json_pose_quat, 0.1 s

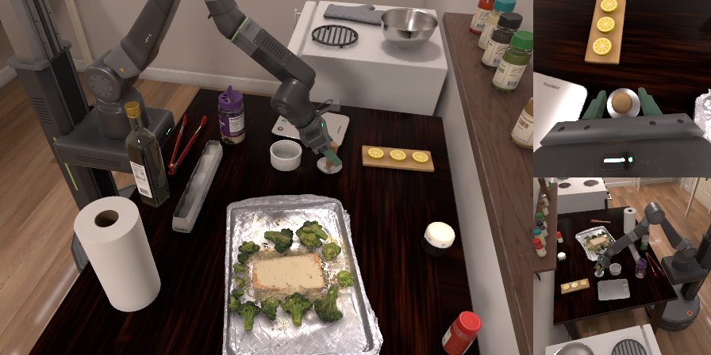R 729 -51 51, 58 14 -80, 24 -97 0, 58. Base. Camera 734 -954 786, -16 71 -68, 98 22 0
{"arm": {"position": [0.729, -0.051, 0.051], "rotation": [0.037, -0.941, -0.116, -0.315], "gripper": 0.058}, "base": [0.000, 0.000, 0.000]}

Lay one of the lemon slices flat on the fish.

{"arm": {"position": [0.727, -0.051, 0.055]}}
